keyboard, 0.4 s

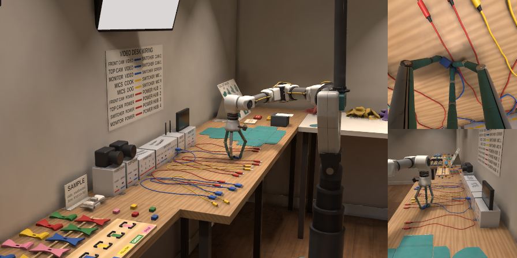R 204 702 2419, 1 100 0, -97 1 -25, 24, tips 0 -41 201, 6 4 200, -6 3 200. Base. Camera 717, 0 22 98, 100 0 0

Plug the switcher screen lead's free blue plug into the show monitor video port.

> x1 thumb 0 -3 -3
